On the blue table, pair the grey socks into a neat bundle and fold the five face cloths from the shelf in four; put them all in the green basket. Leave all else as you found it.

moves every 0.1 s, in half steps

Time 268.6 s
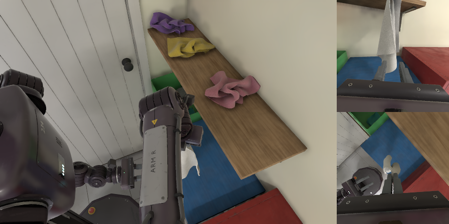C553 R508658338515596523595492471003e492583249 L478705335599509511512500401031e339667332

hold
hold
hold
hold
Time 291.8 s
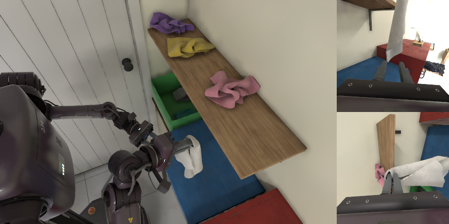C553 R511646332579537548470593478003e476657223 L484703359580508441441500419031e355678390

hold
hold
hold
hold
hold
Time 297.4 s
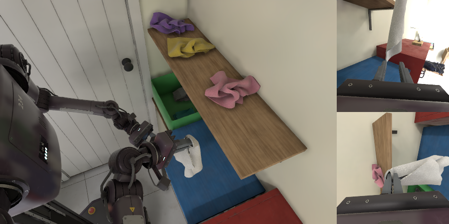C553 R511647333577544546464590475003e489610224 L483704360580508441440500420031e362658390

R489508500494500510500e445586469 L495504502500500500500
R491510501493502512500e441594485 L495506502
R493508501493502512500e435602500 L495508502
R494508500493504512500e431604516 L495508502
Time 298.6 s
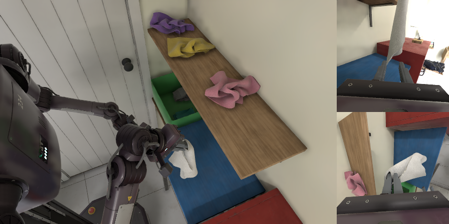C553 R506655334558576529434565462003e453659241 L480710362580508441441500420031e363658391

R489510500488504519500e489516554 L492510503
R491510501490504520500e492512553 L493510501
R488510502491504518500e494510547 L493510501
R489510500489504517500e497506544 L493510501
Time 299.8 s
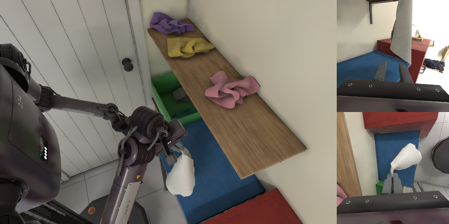C553 R503660335537591515418540459003e450662260 L478715364580509441441500420031e364658392

hold
hold
R500498496 L501498496
hold
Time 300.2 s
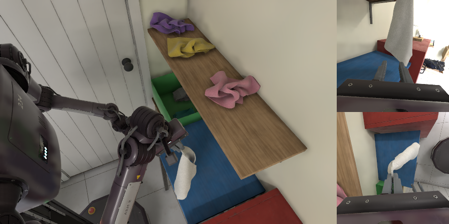C553 R503660334538591515418540459003e450662260 L478715364580509441441500420031e364658392

R500500496
hold
hold
hold
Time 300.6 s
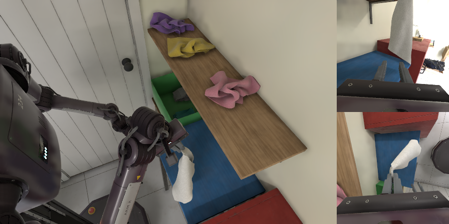C553 R503660334538591515418540459003e450662260 L478715363580509441441500420031e365658392

hold
hold
hold
hold
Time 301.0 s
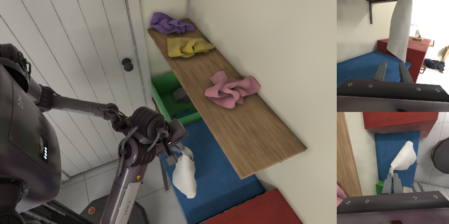C553 R503660334538591515418540459003e450662260 L478715363580509441441500420031e365658392

hold
hold
hold
hold
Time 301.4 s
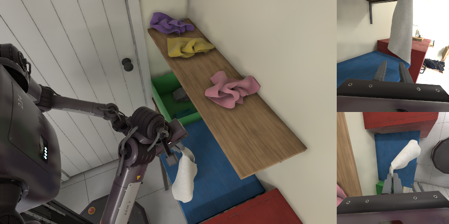C553 R503660334538591515418540459003e450662260 L478715363580509441441500420031e364658392

hold
hold
hold
hold
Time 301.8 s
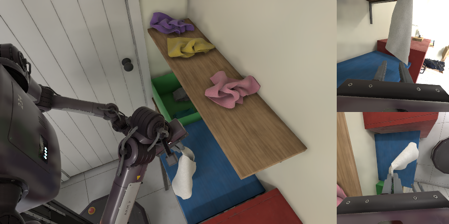C553 R503660334538591515418540459003e450662260 L478715363580509441441500420031e364658392

hold
hold
hold
hold
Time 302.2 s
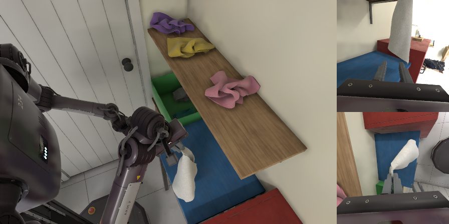C553 R503660334538591515418540459003e450662260 L478715363580509441441500420031e364658392

hold
hold
hold
hold
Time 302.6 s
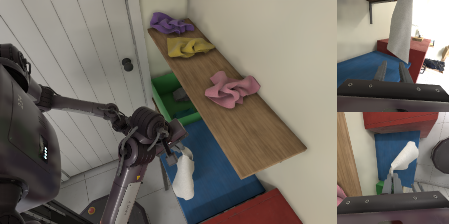C553 R503660334538591515418540459003e450662260 L478715363580509441441500420031e364658392

hold
hold
hold
hold
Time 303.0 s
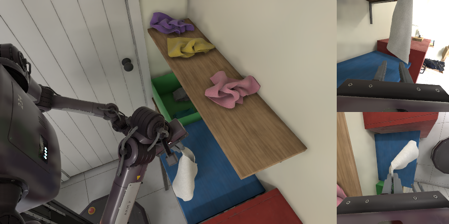C553 R503660334538591515418540459003e450662260 L478715363580509441441500420031e364658392

hold
hold
hold
hold
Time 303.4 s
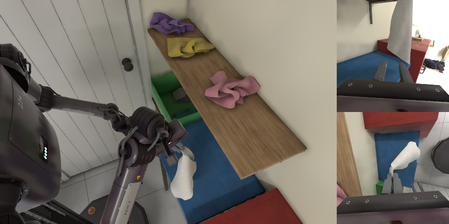C553 R503660334538591515418540459003e450662260 L478715363580509441441500420031e364658392

hold
hold
hold
hold
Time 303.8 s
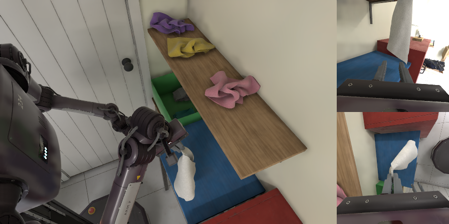C553 R503660334538591515418540459003e450662260 L478715363580509441441500420031e364658392

hold
hold
hold
hold
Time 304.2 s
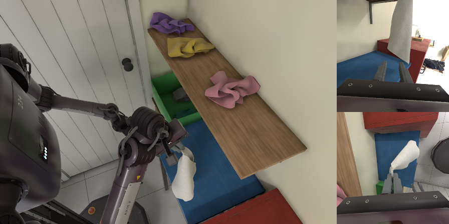C553 R503660334538591515418540459003e450662260 L478715363580509441441500420031e364658392

hold
hold
hold
hold
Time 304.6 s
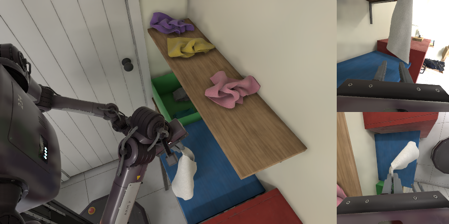C553 R503660334538591515418540459003e450662260 L478715363580509441441500420031e364658392

hold
hold
hold
hold
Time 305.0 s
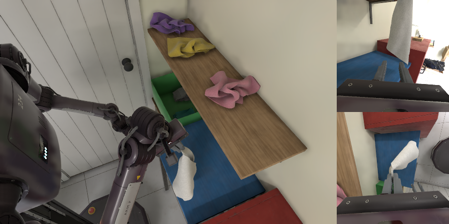C553 R503660334538591515418540459003e450662260 L478715363580509441441500420031e364658392

hold
hold
hold
hold
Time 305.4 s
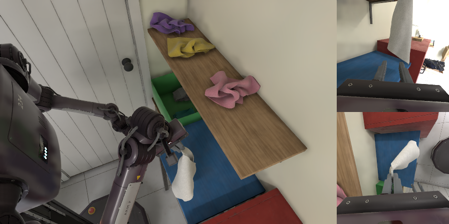C553 R503660334538591515418540459003e450662260 L478715363580509441441500420031e364658392

hold
hold
hold
hold
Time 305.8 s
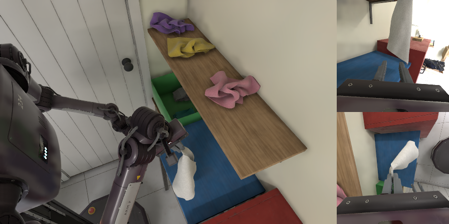C553 R503660334538591515418540459003e450662260 L478715363580509441441500420031e364658392

hold
hold
hold
hold
hold
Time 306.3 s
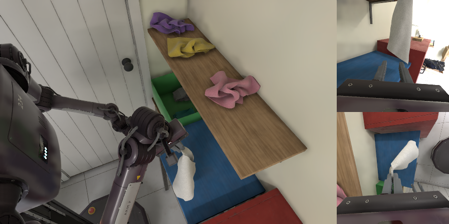C553 R503660334538591515418540459003e450662260 L478715363580509441441500420031e364658392

hold
hold
hold
hold
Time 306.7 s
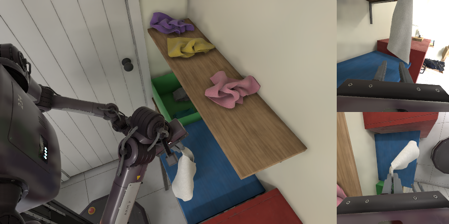C553 R503660334538591515418540459003e450662260 L478715363580509441441500420031e364658392

hold
hold
hold
hold
hold
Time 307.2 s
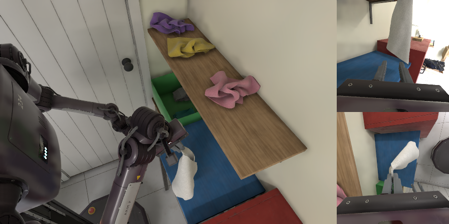C553 R503660334538591515418540459003e450662260 L478715363580509441441500420031e364658392

R495502496498496499500 L497500497
R491506494497490497500 L494502498
R487510490495486496500 L493504497
R483512489493482495500 L493504497
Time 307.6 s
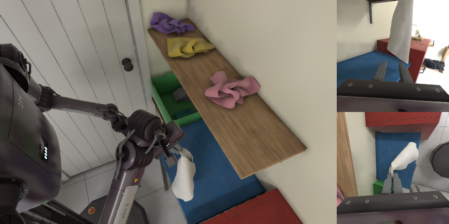C553 R501662333539591515423541451003e448662257 L477716363580509441441500420031e364658392

R483514489494480493500 L493504497
R485514490494480493500 L492506499
R485514490493480495500 L492506499
R485514490493478495500 L492504499
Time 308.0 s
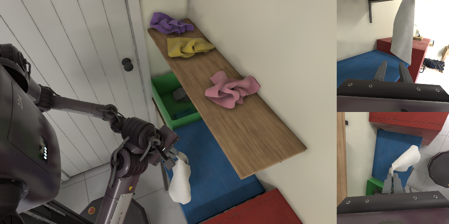C553 R498665332540590517434541438003e445663252 L476717363580509441441500420031e364658392

R487512490494478493500 L492504499
R488510493494480493500 L493504497
R488510493494480493500 L493504497
R490508494494480493500 L494504498
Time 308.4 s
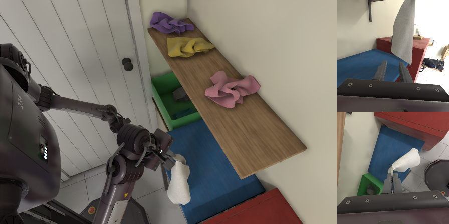C553 R496668330542589519447541426003e442663248 L475718363580509441441500420031e364658392

R491506494493480495500 L495504496
R493504495493480495500 L495502496
R493504497493480495500 L494502498
R493504495491480494500 L494502498
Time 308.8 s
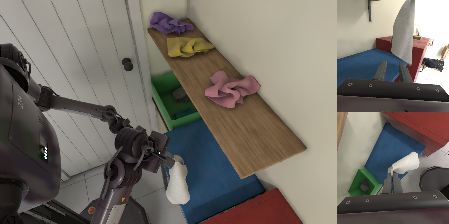C553 R494669330542588521460539417003e439664246 L474719363580509441441500420031e364658392

R495504496491480494500 L495502496
R497504497491480494500 L495502496
R494502498491480494500 L495502496
R494502498491480494500 L494502498
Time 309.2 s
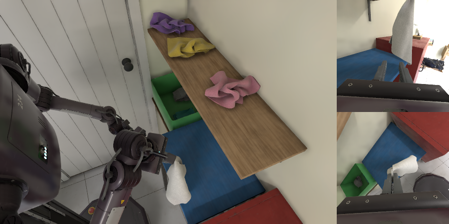C553 R494670330542588521475534410003e438664245 L473720363580509441441500420031e363658392

R494502498491480494500 L494500498
R495504496491480494500 L495500496
R495502496491480494500 L497500497
R497502497491482494500 L497502497
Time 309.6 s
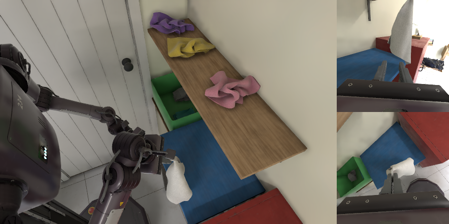C553 R493671329543588522490529405003e436664244 L472720362580509441441500420031e363658391

R497502497495490496500
hold
L498498499
hold
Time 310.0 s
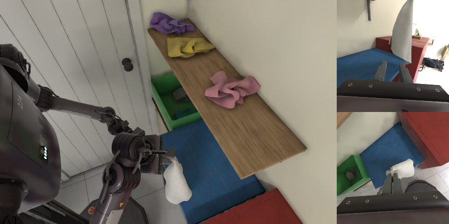C553 R493671329543587522493528404003e437663243 L472721362580509441441500420031e363658391

hold
hold
R496500499496490499500 L497500497
R496500499493482495500
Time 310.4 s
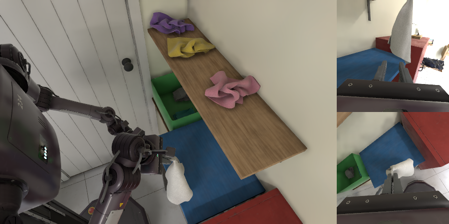C553 R493671329543588522498526403003e436664243 L472721362580509441441500420031e363658391

R497502497491480494500 L495500496
R497502497491480494500 L494502498
R495502496491480494500
R494500498491480494500 L497500497
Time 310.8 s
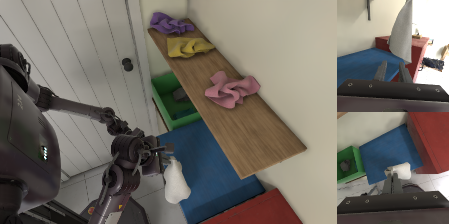C553 R492672329543587523513519403003e435664243 L471721362580509441441500420031e363658391

R496502499491482494500 L497500497
R496502499491480494500 L495502496
R497502497491480494500
R497500497491480494500 L497500497
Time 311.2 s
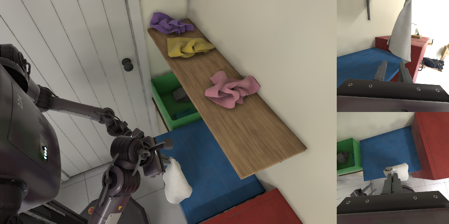C553 R492673329543587524528512405003e433664243 L471722362580509441441500420031e363658391

R497500497491480494500 L496500499
R496500499491480494500 L494502498
R496500499491482494500
R497500497491482494500 L497500497
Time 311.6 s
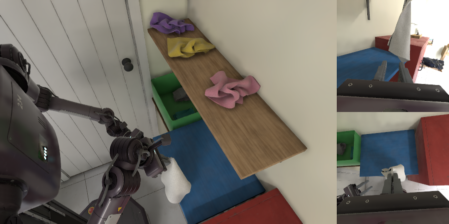C553 R491673329543587524542504409003e432664243 L470722362580509441441500420031e363658391

R497500497491480494500 L497500497
R496500499491480494500
R497500497491480494500
R497500497491480494500 L496500499
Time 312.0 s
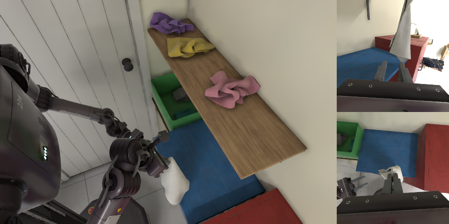C553 R491673329543587525555496417003e431664243 L470722361580509441441500420031e363658391

R496500499491480494500
R498500499491480494500 L497500497
R499500497491480494500
R499500497491480494500
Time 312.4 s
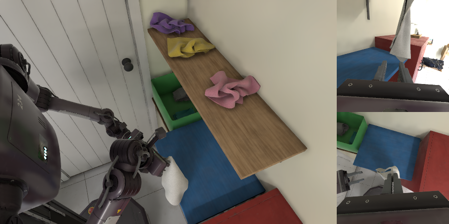C553 R491673329543587526567489427003e429664244 L470722361580509441441500420031e362658391

R499498497491482494500e492502510
R496500499493484495500
R496500499495490496500
R499498497496492499500
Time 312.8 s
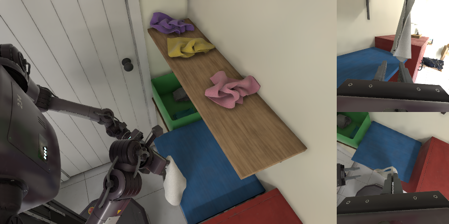C553 R491673329543586526574483435003e428665245 L470722361580509441441500420031e362658391

hold
hold
hold
hold
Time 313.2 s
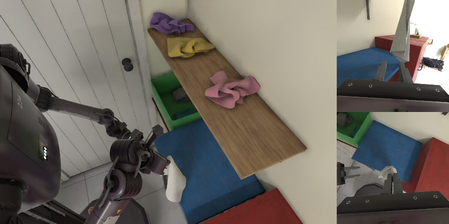C553 R491673329542587526575483436003e427665246 L470722361580509441441500420031e363658391

hold
hold
hold
hold
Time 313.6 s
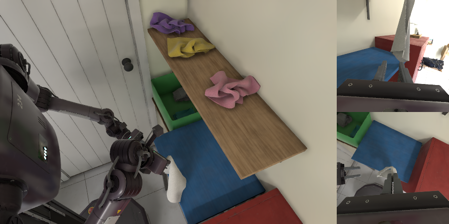C553 R491673329542587526575483436003e427665246 L470722361580509441441500420031e363658391

hold
hold
hold
hold
